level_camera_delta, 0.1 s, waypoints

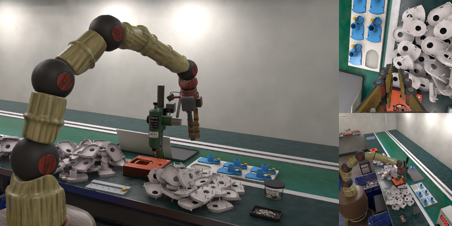R 112 399 1546, 15 97 18, -26 21 -94, 13. Base. Camera 596, 1 20 98, 100 -3 0

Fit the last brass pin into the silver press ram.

R415503461500561517500 B500500500
